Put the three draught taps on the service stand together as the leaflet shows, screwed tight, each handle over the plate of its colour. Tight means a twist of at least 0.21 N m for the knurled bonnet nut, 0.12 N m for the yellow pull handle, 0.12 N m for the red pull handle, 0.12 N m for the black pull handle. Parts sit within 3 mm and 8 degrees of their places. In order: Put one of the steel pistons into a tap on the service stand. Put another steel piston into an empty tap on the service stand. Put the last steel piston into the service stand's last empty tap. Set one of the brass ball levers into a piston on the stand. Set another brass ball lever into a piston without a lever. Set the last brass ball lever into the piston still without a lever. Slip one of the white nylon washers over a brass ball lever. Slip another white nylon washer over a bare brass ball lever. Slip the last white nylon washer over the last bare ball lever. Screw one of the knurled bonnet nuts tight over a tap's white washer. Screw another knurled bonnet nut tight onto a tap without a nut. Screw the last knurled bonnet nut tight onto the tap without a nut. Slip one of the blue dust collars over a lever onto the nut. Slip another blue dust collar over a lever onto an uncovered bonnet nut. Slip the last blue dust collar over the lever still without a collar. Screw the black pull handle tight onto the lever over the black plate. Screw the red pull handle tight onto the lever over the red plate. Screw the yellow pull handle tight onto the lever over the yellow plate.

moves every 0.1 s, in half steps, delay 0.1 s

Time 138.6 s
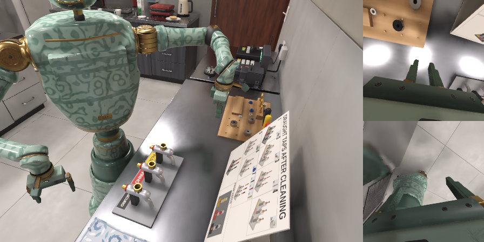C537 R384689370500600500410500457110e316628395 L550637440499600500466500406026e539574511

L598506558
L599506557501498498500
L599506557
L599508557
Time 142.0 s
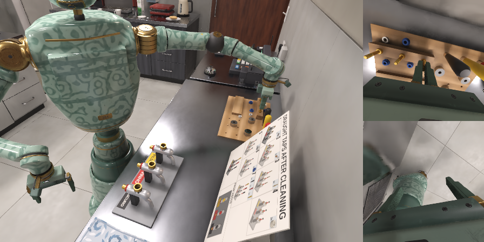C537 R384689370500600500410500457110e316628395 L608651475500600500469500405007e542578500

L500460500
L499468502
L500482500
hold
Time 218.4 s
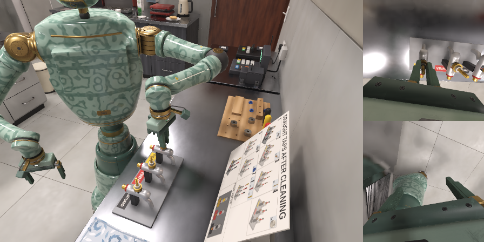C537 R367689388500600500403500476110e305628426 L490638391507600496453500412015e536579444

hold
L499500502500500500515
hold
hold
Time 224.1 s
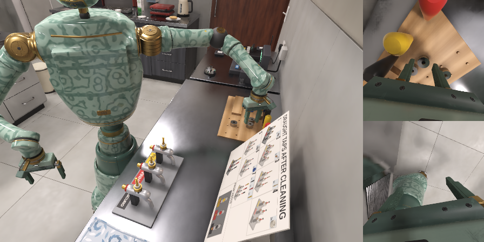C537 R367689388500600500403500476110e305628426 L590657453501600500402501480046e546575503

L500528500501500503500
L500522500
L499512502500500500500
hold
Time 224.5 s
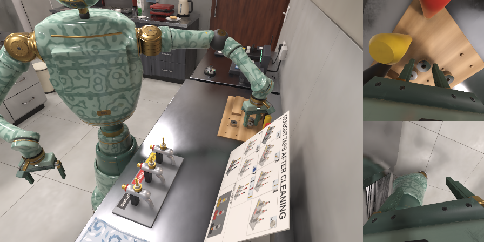C537 R367689388500600500403500476110e305628426 L589662453499600501402499480046e547576500

hold
L498498499500500500478
hold
L500500500
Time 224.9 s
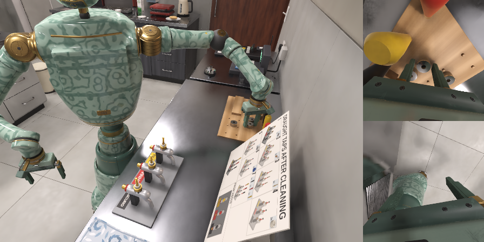C537 R367689388500600500403500476110e305628426 L589663453499600501402500480032e547576501

hold
L499496502
L500486500
L500474500
L499470502
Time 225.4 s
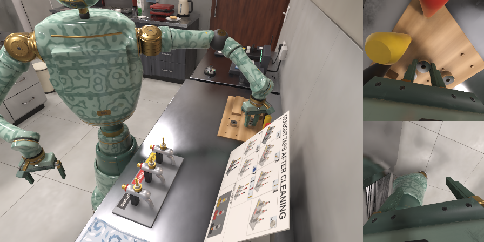C537 R367689388500600500403500476110e305628426 L589662453499600501402500480033e546576501

L499472502
L500484500
L500494500
hold
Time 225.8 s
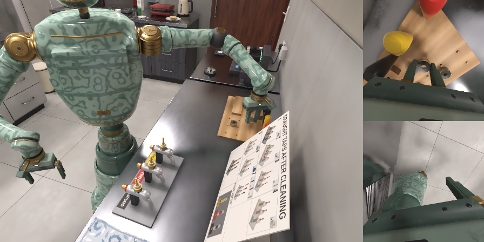C537 R367689388500600500403500476110e305628426 L589657453499600501402500480033e546575503

hold
L485494486500496500500
L466488471500490500500
L444480453500482500500
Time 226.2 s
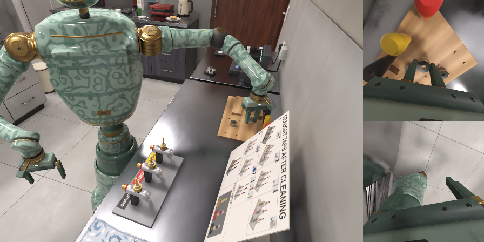C537 R367689388500600500403500476110e305628426 L586655450500600501403500476033e546574503

L427476438500476500500
L417472428500472500500
L416472427499472502500
L416472427499472502500
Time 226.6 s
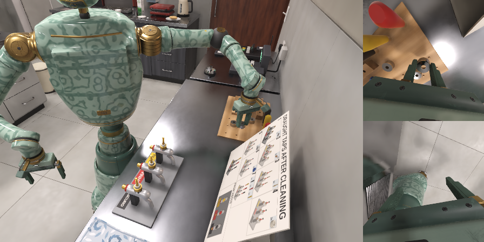C537 R367689388500600500403500476110e305628426 L570650435500600501409500458033e547575500

L416472427501472503500
L416472427502472501500
L416472427500472500500
L416472427500472500500
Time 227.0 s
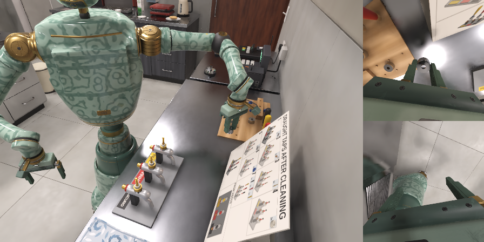C537 R367689388500600500403500476110e305628426 L553644419500600501420501440033e548578490

L415472428499472502500e500504430
L416472427499472502500e496502425
L416472427500472500500
L415474428500472500500
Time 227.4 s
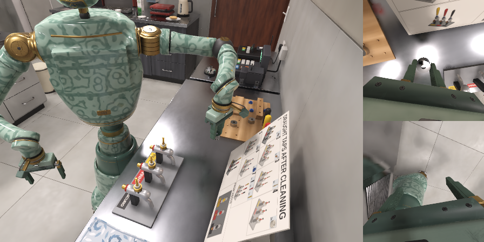C537 R367689388500600499403500476110e305628426 L537639405500600500432500427033e548579478

L416472427500472500500
L417470428499472502500
L416472427497472501500
L416472429498472499500
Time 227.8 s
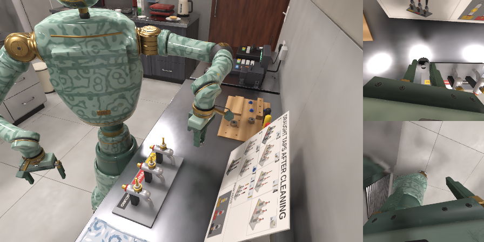C537 R367689388500600500403500476110e305628426 L520633390499600500448500414033e544579460

L415472428500472500500
L416470427499472502500
L417472428497472501500
L417472428498472499500
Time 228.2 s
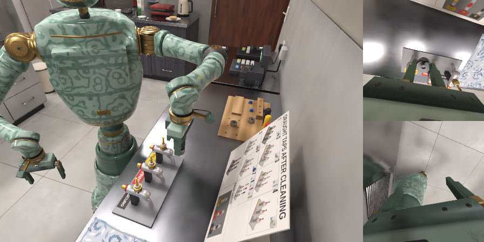C537 R367689388500600500403500476110e305628426 L500627372499600500470500405033e531574436

L416472429498472499500
L416470427497472501500
L417474428497474501500
L422488432497476501500
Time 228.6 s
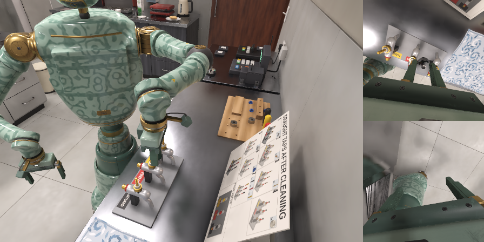C537 R367689388500600500403500476110e305628426 L484622358500600500487500401033e519570424

L433504441497478501500
L457520463497484501500
L482528483
L498520496
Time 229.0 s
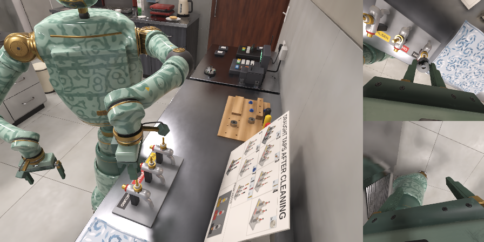C537 R367689388500600500403500476110e305628426 L472625347500600499501499400033e501570413

hold
L501500503500500500500
hold
L502500501
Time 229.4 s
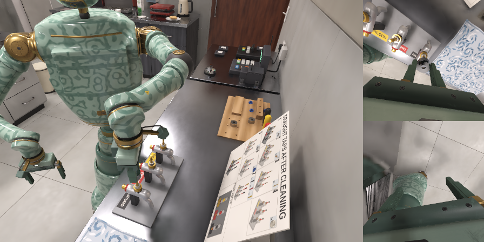C537 R367689388500600500403500476110e305628426 L472626347499600499501499400033e501571414

L503512499
L502528501
L502540501501500498500
L502542501
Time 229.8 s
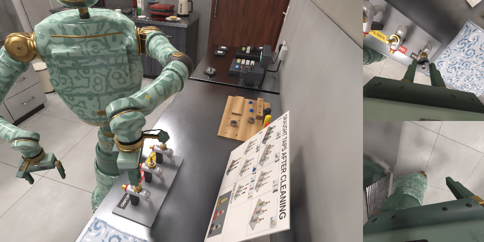C537 R367689388500600500403500476110e305628426 L472631347500600500501500400033e501574413

L500532500
L500522500
L500516500
L499514502
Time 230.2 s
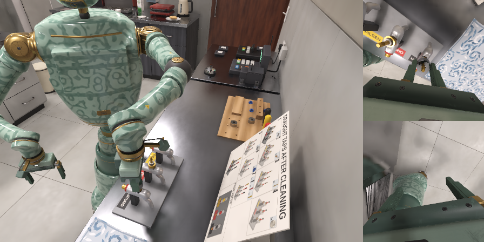C537 R367689388500600500403500476110e305628426 L473637347500600500501500400033e500577413

hold
hold
L499502502500550500500
L499502502502600501500
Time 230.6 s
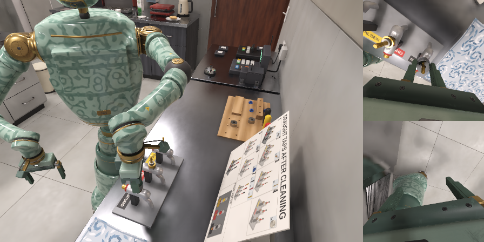C537 R367689388500600500403500476110e305628426 L473638347500600500488500401033e501578413

L499502502502620501500
L499502502500622500500
L499502502500624500500
L499502502500624500500
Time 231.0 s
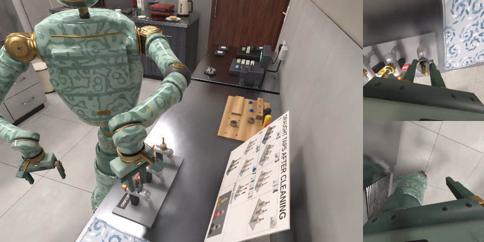C537 R367689388500600500403500476110e305628426 L473638347500600500422500437033e500581413

L499502502500622500500
L499502502502624501500
L499502502502624501500
L499502502499624502500
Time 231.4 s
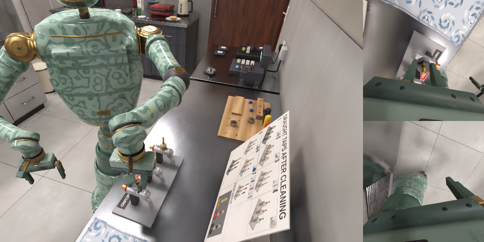C537 R367689388500600500403500476110e305628426 L473638347500600501403500522033e499585413

L499502502499622502500
L499502502500622500500
L499502502500624500500
L499502502500624500500
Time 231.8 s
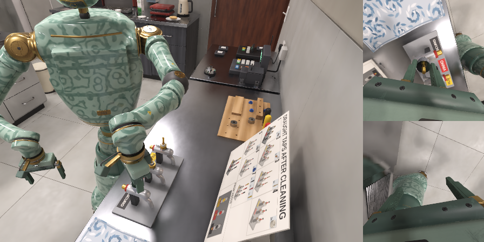C537 R367689388500600500403500476110e305628426 L473638347500600500467500594033e498589414

L499502502500622500500
L499502502500622500500
L499502502500624500500
L499502502502624501500
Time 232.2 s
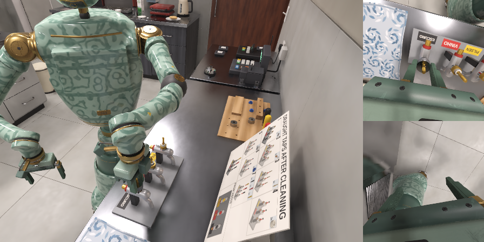C537 R367689388500600500403500476110e305628426 L473638347501600500553499585033e497592414

L499502502502622501500
L499502502499624502500
L499502502499624502500
L499502502499624502500
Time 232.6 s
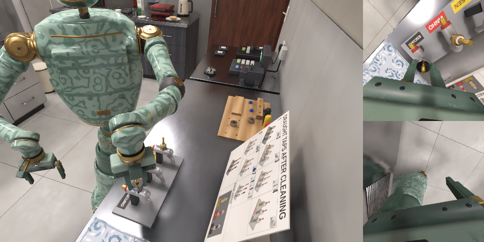C537 R367689388500600500403500476110e305628426 L473638347501600500599499511033e495594414

L499502502499624502500
L499502502500624500500
L499502502500622500500
L498502503501614503500
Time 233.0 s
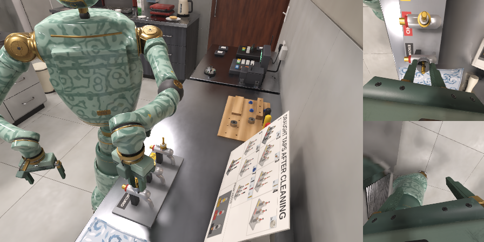C537 R367689388500600500403500476110e305628426 L473638347501600500578499437033e494596414

L498502503502574501500
hold
L498502503500506500500
hold
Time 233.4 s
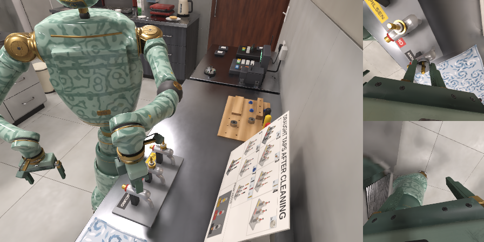C537 R367689388500600500403500476110e305628426 L473638347501600500545500410033e494597414

hold
L498502503502500501514
L498502503502500501512
L499502502
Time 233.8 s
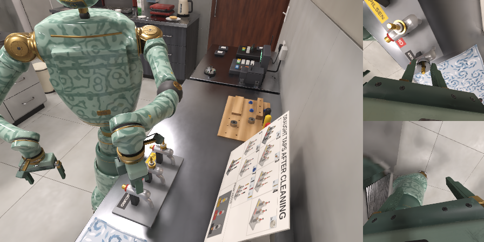C537 R367689388500600500403500476110e305628426 L473638347500600500544500410047e494597414

hold
L500498500500492500513
L500498500500450500500
L502498501500406500500
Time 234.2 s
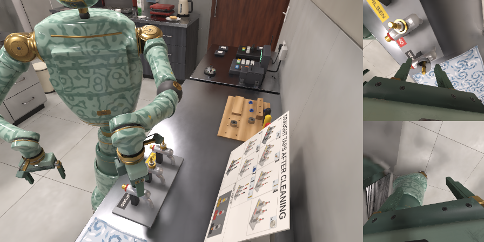C537 R367689388500600500403500476110e305628426 L472638347500600500557500418058e493597414

L502500501500382500500
L499500502500378500500
L499498502501378498500
L500498500501378498500
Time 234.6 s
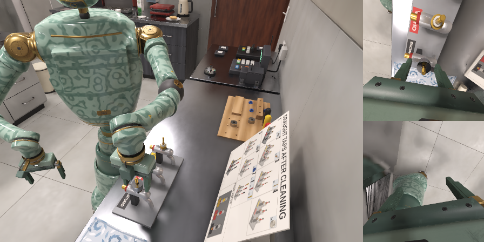C537 R367689388500600500403500476110e305628426 L473638347500600500598500480058e495596414

L502498501500378500500
L502500501500378500500
L500498500500378500500
L499498502500380500500
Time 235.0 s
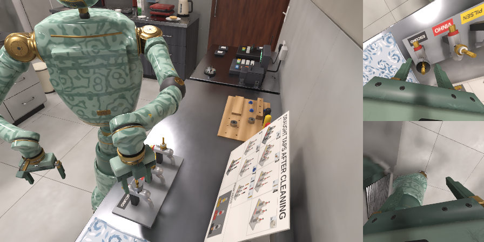C537 R367689388500600500403500476110e305628426 L473638347500600500569500573058e496593414

L499498502500380500500
L500500500502378501500
L502498501502378501500
L502498501501378498500
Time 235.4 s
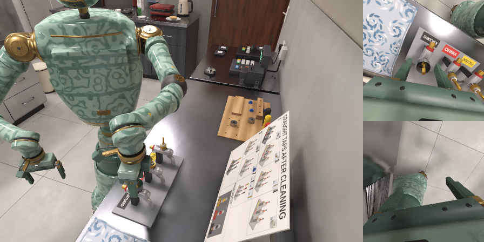C537 R367689388500600500403500476110e305628426 L473638347500600500487500599058e498591414

L500498500501378498500
L497498501500378500500
L499500502500378500500
L502500501500378500500
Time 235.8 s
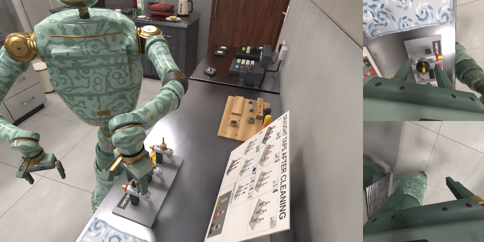C537 R367689388500600500403500476110e305628426 L473638347500600500420500560058e498589414

L502498501500378500500
L499498502502378501500
L499498502500378500500
L500498500500386500467
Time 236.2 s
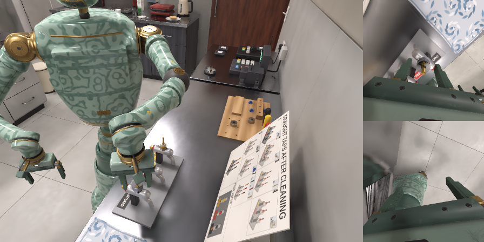C537 R367689388500600500403500476110e305628426 L473638347500600500407500464058e499585413

L502500501500428500500
L502498501500474500500
hold
L499498502500508500500
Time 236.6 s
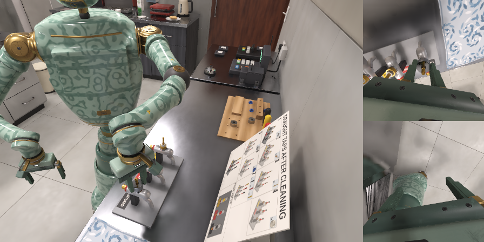C537 R367689388500600500403500476110e305628426 L473638347500600500423500436032e500584413

L499500502500550500492
L499500502499596502500
L499500502499618502500
L499500502500622500500
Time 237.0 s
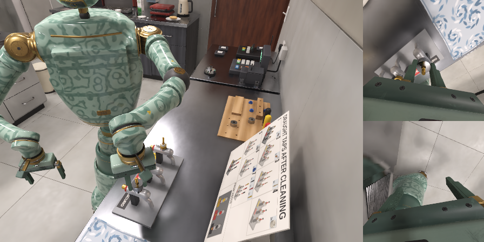C537 R367689388500600500403500476110e305628426 L473638347500600500402500478032e499585414

L499500502500622500500
L499500502500622500500
L499500502500622500500
L499500502500622500500
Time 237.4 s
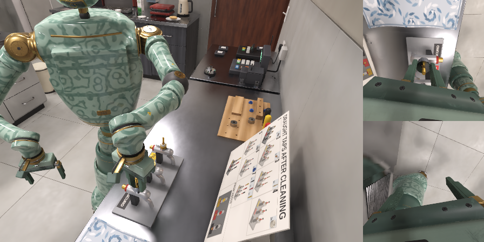C537 R367689388500600500403500476110e305628426 L473638347500600500429500571032e498589414

L499500502500622500500
L499500502501622503500
L499500502501622503500
L499500502500622500500
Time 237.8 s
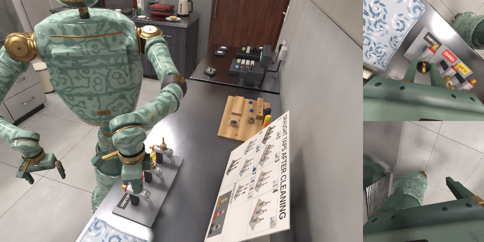C537 R367689388500600500403500476110e305628426 L473638347500600500500500600032e497591414

L499500502500622500500
L499500502500622500500
L499500502499622502500
L499500502499622502500
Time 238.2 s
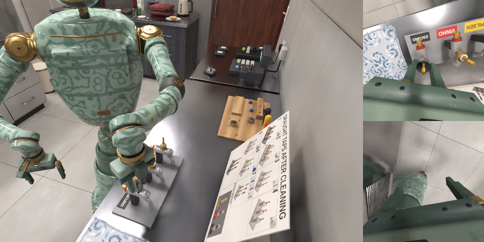C537 R367689388500600500403500476110e305628426 L473638347500600501585500553032e495594414

L499500502499622502500
L499500502499622502500
L499500502499622502500
L499500502501622503500
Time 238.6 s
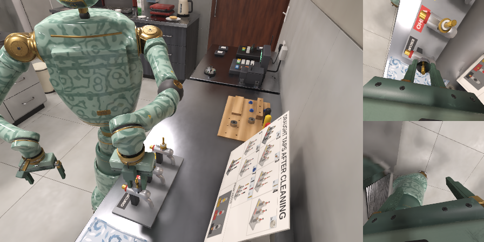C537 R367689388500600500403500476110e305628426 L473639347501600500594499466032e494597414

L499500502501622503500
L499500502501614503500
L499500502502572501500e489512503
L499500502500528500500
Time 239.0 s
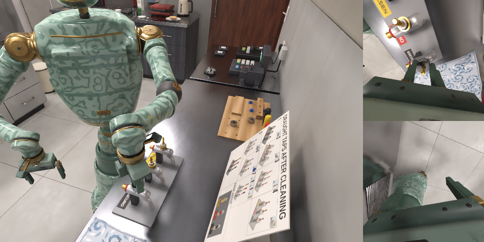C537 R367689388500600500403500476110e305628426 L473639347500600500546500411032e492599414

hold
hold
L499500502502500501515
L499500502502500501512
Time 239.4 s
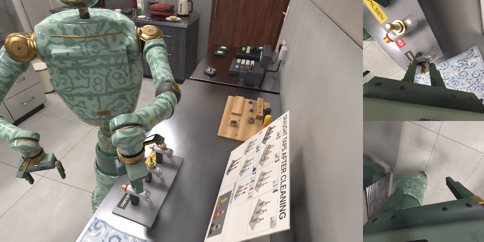C537 R367689388500600500403500476110e305628426 L473639347500600500544500410032e492599414

hold
hold
L500498500500490500514
L500498500500450500500
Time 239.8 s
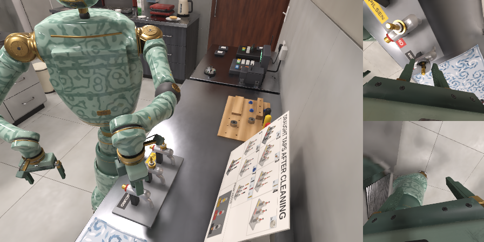C537 R367689388500600500403500476110e305628426 L473639347500600501546501411058e492599414

L499498502500406500500
L501498503500382500500
L502498501501378498500
L502498501501378498500
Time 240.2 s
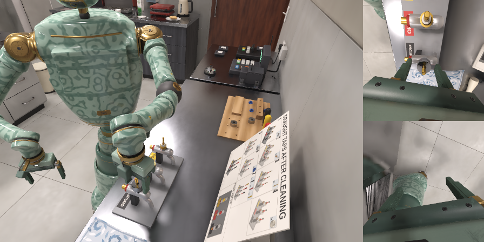C537 R367689388500600500403500476110e305628426 L473639347500600501595500469058e493598414

L500498500501378498500
L500500500500378500500
L500500500500378500500
L499498502501378498500
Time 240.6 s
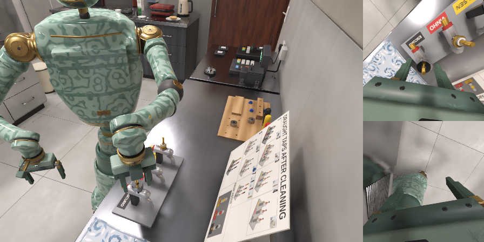C537 R367689388500600500403500476110e305628426 L473639347500600500583500555058e495596414

L499498502501378498500
L502498501500378500500
L502500501500380500500
L502498501501378498500
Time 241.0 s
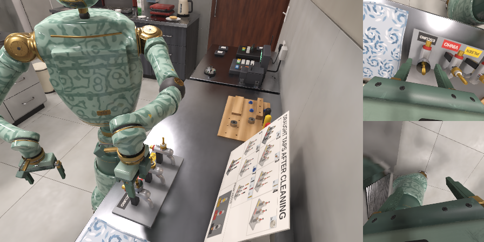C537 R367689388500600500403500476110e305628426 L473639347500600500509500600058e496594414

L499498502501378498500
L499500502500378500500
L500500500500380500500
L502498501500378500500
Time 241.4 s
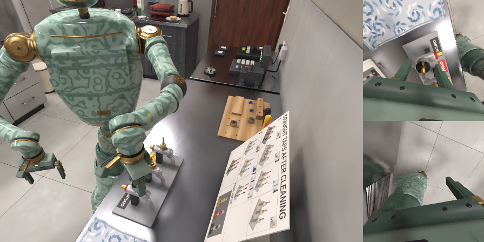C537 R367689388500600500403500476110e305628426 L473639347500600500428500569058e497591414

L499498502500378500500
L499498502500378500500
L500498500502378501500
L502500501502378501500
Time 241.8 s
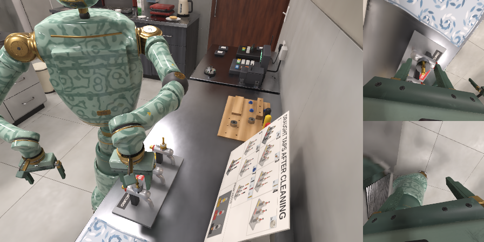C537 R367689388500600500403500476110e305628426 L473639347500600500400500497058e498589414

L499498502500388500467
L499498502500430500500
L500498500500474500500
L500500500
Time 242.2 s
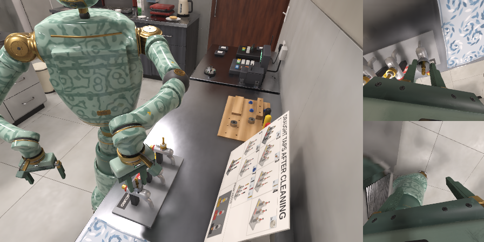C537 R367689388500600500403500476110e305628426 L473639347500600501422500437032e499587414

L500500500500508500500
L500500500500550500500
L500500500499596502490
L500500500499618502500
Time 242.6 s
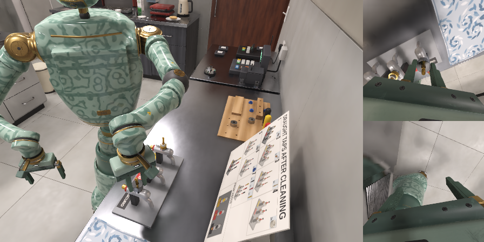C537 R367689388500600500403500476110e305628426 L473639347500600501405500468032e499588414

L500500500499620502500
L500500500499622502500
L500500500499622502500
L500500500499622502500
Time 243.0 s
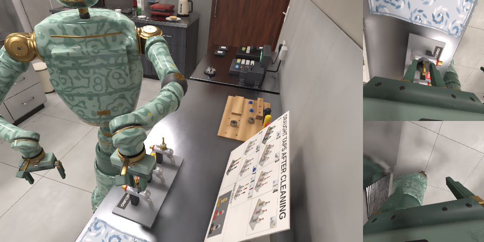C537 R367689388500600500403500476110e305628426 L473639347500600501410500544032e498590414

L497500501499622502500
L497500501499622502500
L497500501499622502500
L497500501499622502500
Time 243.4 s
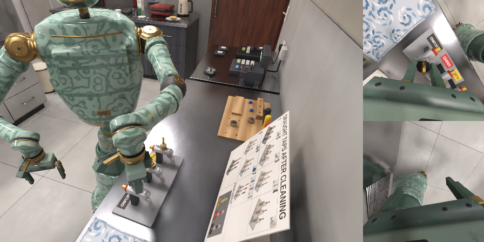C537 R367689388500600500403500476110e305628426 L473639347500600500489500599032e496593414

L497500501500622500500
L499500502500622500500
L499500502499622502500
L499500502499622502500
